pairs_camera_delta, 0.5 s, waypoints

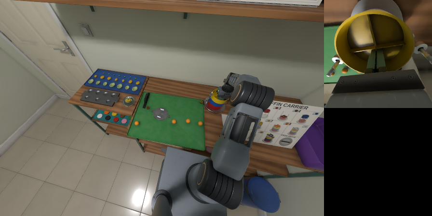R 441 -68 816, 1 57 82, 100 7 -6, 1. Base. Head 14 55. Camera 744, 0 -57 -82

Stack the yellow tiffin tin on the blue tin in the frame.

position x=+0 y=+1 z=+1 rotation rx=+0.1 ry=+0.0 rz=+0.0 grip=+13 | base forward=+0 left=+0 turn_left=+0.0
